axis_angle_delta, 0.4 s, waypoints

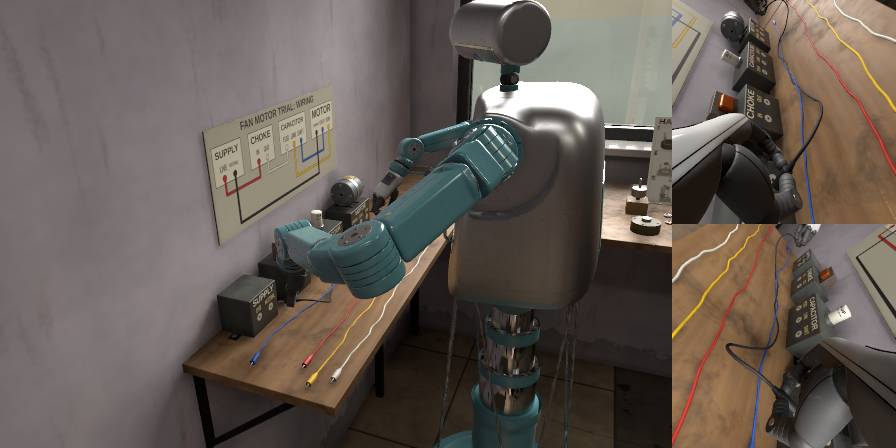R 443 -289 68, 19 -10 -98, 40 92 -1, 1, tips 18 35 106, 18 57 108, 6 45 62. L 447 279 70, 21 16 -97, -40 92 7, 1, tips 18 -35 106, 19 -57 108, 6 -44 63. Base. Camera -126 1177 699, 41 -83 -38, -90 -43 -5

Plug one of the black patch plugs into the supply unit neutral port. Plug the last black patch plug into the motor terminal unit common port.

right position: 1.2 3.5 -1.5; rotation: 0.00 0.02 1.00 17.9; gripper: 0.0; thumb: 0.0 0.4 -0.2; index: 0.1 -0.5 -0.2; middle: 0.0 -0.1 0.1
left position: 1.1 -1.0 -1.9; rotation: -0.04 0.11 -0.99 17.8; gripper: 0.0; thumb: 0.0 -0.4 -0.2; index: 0.1 0.6 -0.4; middle: 0.0 0.0 0.0
base: 0.0 0.0 0.0
